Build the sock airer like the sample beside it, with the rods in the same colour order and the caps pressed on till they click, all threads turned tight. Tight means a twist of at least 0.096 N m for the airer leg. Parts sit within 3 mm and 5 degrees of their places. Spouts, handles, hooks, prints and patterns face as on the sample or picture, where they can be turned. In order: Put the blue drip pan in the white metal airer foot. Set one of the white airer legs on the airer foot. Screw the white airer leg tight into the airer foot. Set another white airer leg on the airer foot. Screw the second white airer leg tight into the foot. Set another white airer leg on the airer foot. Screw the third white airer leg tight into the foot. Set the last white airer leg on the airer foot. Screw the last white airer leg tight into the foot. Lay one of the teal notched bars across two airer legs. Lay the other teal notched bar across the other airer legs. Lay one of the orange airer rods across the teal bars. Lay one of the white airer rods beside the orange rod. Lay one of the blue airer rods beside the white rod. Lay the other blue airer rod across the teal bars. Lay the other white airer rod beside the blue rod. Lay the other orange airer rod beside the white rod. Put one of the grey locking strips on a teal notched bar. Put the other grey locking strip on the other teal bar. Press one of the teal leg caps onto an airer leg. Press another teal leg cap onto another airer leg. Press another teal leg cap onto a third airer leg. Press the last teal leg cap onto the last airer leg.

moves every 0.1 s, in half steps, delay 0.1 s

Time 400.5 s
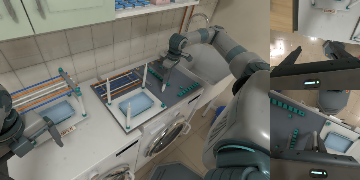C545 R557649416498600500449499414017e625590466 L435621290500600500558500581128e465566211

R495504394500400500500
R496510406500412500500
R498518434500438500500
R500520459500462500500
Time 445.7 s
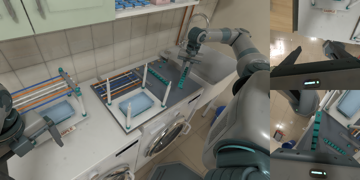C545 R582640424501600492408504539022e657588462 L435621290500600500558500581128e465567211

R402406430499448504500
R396418429501450504500e320468521
R388428429501452506500e325454508
R381440429501454506500e328446495
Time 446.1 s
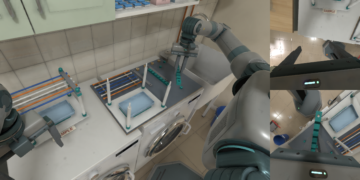C545 R565626413501600493401502512022e629584466 L435621290500600500558500581128e465566211

R378452429501456504500e329446482
R373464430503458505500e340438473
R371474429503460505500e344446464
R369484430505462505500e350460457
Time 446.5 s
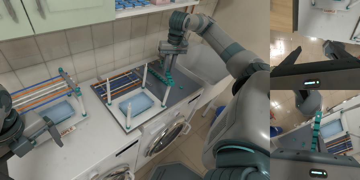C545 R545620402501600494401501488022e603574463 L435621290500600500558500581128e465567211

R366490432505464505500
R366500432505466505500e360474441
R366504434505466505500e368468432
R365508436507466506500e376472428
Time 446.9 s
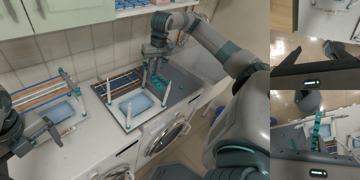C545 R524619391501600497405500469022e580569454 L435621290500600500558500581128e465567211

R365510436507466506500e377486422
R367512436507466506500e380498417
R369514439507466504500e387506414
R384518445505468503500e402512420
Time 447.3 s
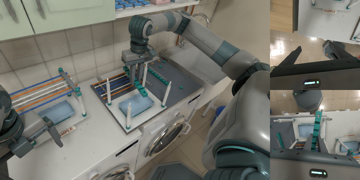C545 R502621381500600501413500451022e560567441 L435621289500600500558500581128e465567211

R402522455505474503500e422512431
R435526470503482503500
R463526485
hold
